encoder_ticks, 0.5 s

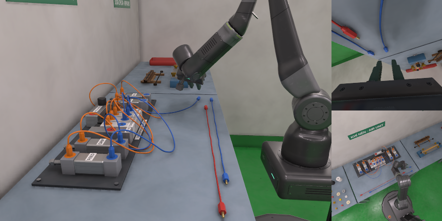R joints 15 32 103 -57 62 -45, 433 -310 884, -21 -71 -67, 93 -36 10, 24. Torso joints 320. Base. Camera 456 857 1194, 9 -93 -34, -100 -9 -1
2223,2418,3223,1399,2749,1538,24,320,0,0,2048

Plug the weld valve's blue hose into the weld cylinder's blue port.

2234,2456,3253,1330,2719,1518,24,320,0,0,2048
